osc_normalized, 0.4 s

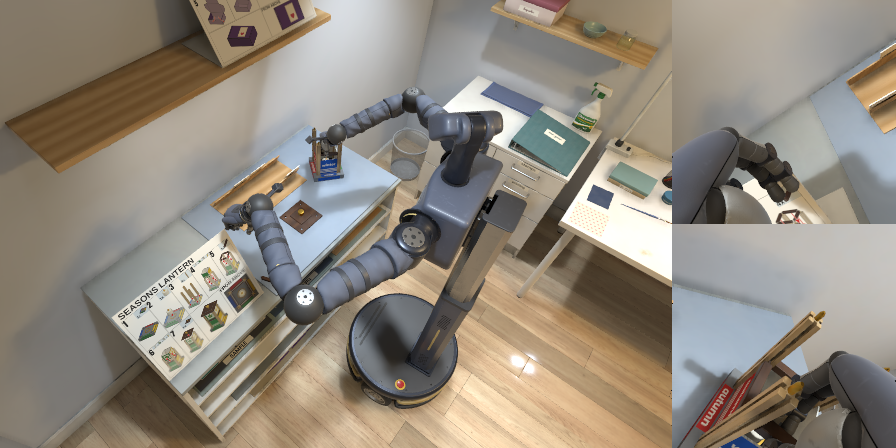R 630 -233 159, 2 -2 -100, 73 -68 3, 7, tips 15 34 124, 23 57 125, 7 57 125, -10 43 56, -22 42 51. L 560 349 318, 0 0 -100, -100 1 0, 25, tips 15 -27 124, 24 -67 125, 7 -67 125, -10 -41 66, -22 -39 59. Base. Camera -88 896 1415, 30 -53 -79, -84 -54 4

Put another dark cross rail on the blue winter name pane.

[-0.002, -0.002, -0.160, 0.000, 0.000, 0.000, 1.00, 0.000, 0.000, 0.000, 0.000, 0.000, 0.000, 0.000, 0.000, 0.000, 0.000, 0.000, 0.000, 0.000, 0.000, 0.000, 0.000, 0.000, 0.000, 0.000, 0.000, 0.000, 0.47, 0.000, 0.000, 0.000, 0.000, 0.000, 0.000, 0.000, 0.000, 0.000, 0.000, 0.000, 0.000, 0.000, 0.000, 0.000, 0.000, 0.000, 0.000]
